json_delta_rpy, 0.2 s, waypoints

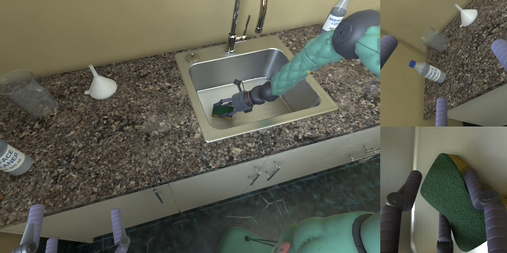R 540 -514 773, 71 19 -68, -9 -93 -36, 53. L 528 103 1224, 76 -63 -17, -64 -68 -36, 102. Camera 355 55 1524, 29 -46 -84, -87 -50 -3

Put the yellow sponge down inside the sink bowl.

{"right": {"position": {"x": -0.2, "y": 0.1, "z": -0.8}, "grip": 0.92}, "left": {"position": {"x": 0.0, "y": 0.1, "z": 0.0}, "rotation": {"roll": 0.0, "pitch": -0.1, "yaw": 0.0}}}
